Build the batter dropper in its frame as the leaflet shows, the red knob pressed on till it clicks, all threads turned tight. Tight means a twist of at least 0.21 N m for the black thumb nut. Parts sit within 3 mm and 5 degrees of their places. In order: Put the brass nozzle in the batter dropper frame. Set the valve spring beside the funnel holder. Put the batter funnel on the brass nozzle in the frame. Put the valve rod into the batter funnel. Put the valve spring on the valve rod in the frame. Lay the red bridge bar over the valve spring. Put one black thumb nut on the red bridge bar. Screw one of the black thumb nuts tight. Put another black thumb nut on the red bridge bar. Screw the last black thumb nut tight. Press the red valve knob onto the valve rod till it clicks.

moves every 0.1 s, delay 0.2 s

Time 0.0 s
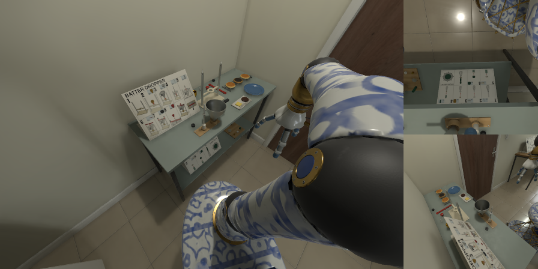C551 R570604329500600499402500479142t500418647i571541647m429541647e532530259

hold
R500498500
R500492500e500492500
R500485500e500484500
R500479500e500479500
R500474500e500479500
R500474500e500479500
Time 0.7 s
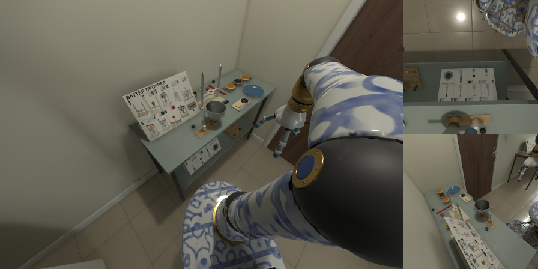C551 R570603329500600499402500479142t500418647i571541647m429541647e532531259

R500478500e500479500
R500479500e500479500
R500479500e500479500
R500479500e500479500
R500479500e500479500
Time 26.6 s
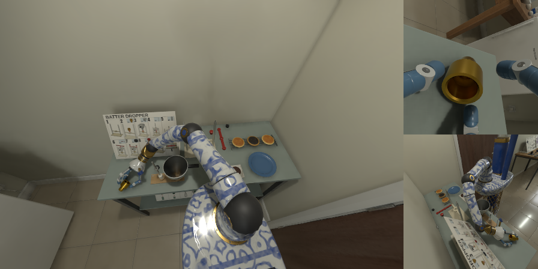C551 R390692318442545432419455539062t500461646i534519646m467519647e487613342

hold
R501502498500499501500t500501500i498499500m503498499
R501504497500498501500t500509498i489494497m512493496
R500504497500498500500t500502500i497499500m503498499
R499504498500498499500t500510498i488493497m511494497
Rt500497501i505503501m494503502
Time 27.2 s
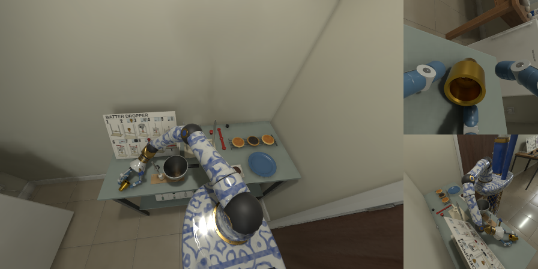C551 R390693317443544431419455538054t500463646i531518646m471517646e487615343

R500501499
Ri507504502m491505502
Rm497502501
Rt500502500i498499500m503499500
Rt500508500i493496500m509495500
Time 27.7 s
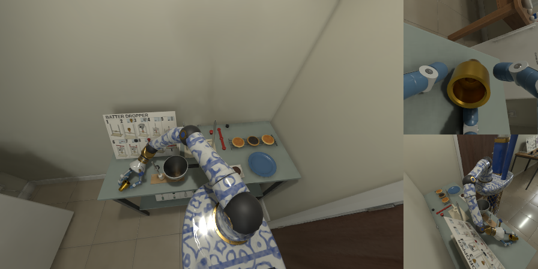C551 R390694317444544430418455536056t500464646i531518646m468518647e486616342

Rt500511500i490494500m511494500
Rt500505500i496498500m504498500
Rt500505498i493496497m507496497
Rt500513495i484491492m518489491
Rt500521490i475485486m527484484
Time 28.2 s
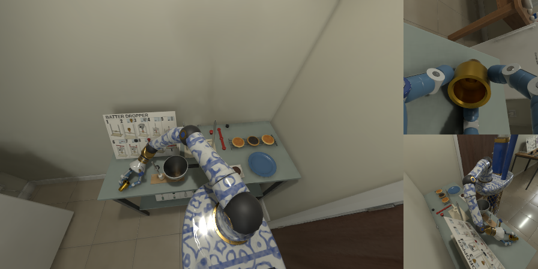C551 R390694317444544430418455536041t500471647i524514647m475515647e486616342

Rt500522490i475486486m527484484
R500498500i476487487
R500491500
R501482501m526483485
R506471504499500499500
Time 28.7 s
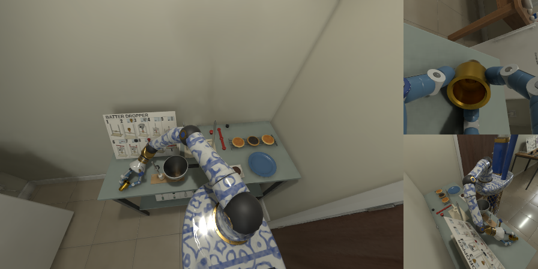C551 R390694316444544430418455536037t500473645i522513645m477514646e486615342

R512462509498501498500
R520459514498502496500
R527459519500502494500
R532463522504502491500
R535466523508502488500
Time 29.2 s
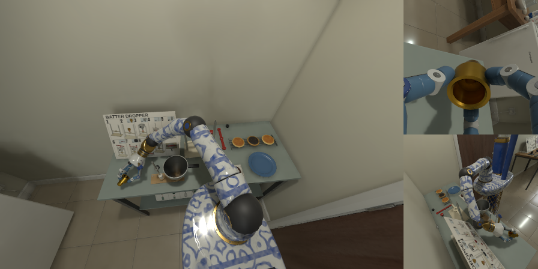C551 R395678320444545430418459539037t500473645i522513645m477514646e492601344

R538469522511502486500
R541472522513502484500
R542475519514502484500
R543477518515502484500
R546478515515502485500
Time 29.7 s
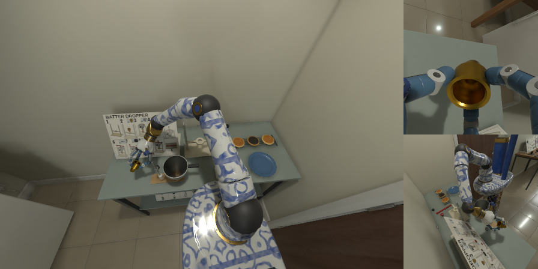C551 R415661333453567442412471538037t500473645i522513645m477514646e502572337

R547478513514501486500m525482484
R547479511513501486500
R548480510513502487500
R548481510513502488500
R550481511513502488500
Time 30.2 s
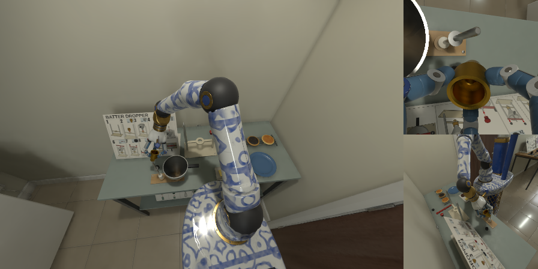C551 R440650341472589465408485537037t500472645i522513645m477513646e509549319

R549483512511502488500
R549485514511502489500
R549489518510501490500
R548493523509501491500
R545499530508501493500
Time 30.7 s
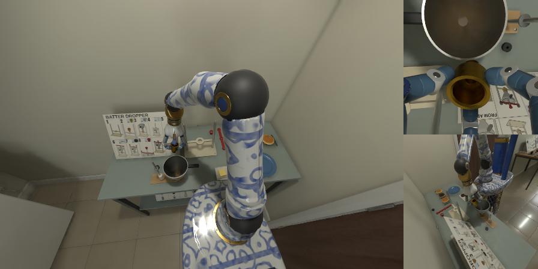C551 R467641348489599488408495539037t500472645i522513645m476513646e516537302

R540504536506501495500
R534511541503501497500
R529517542502501498500i478487488
R522522539
R516525532
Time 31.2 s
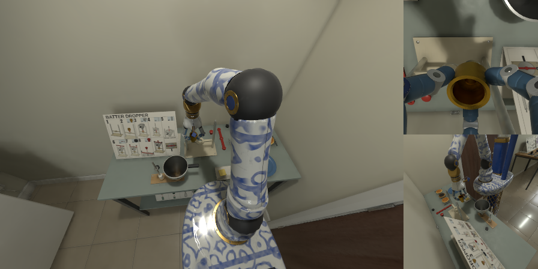C551 R489642364499600499409499540037t500472645i522513645m476513646e520537303

R509523521
R505518511
R502509505
hold
hold
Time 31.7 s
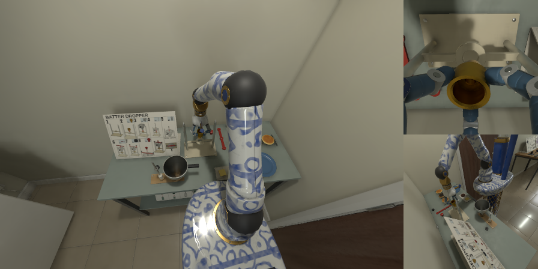C551 R497654378499600499409500541037t500472646i522513645m477513646e521545316

hold
R498512499502500495500
R496524498504500490500
R495522498
R498512499
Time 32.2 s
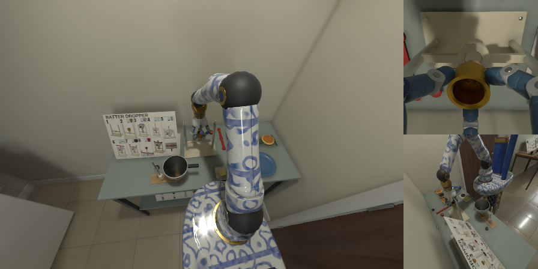C551 R496658379504600502409503541037t500472646i522513645m477513646e519546318

R501509500501500499500
R500509500
R499510500500500500500
R500510500
R501511501
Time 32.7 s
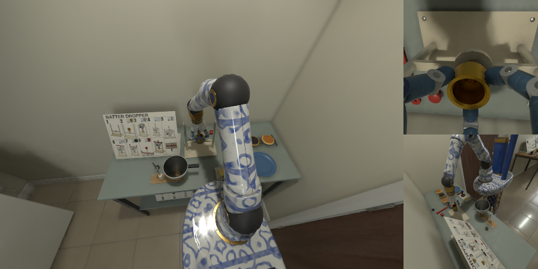C551 R496666378509599504409507541037t500472645i522513645m477513646e515549320

R500510500
R500506500
hold
hold
R500500500t500517493i483490492m519486490
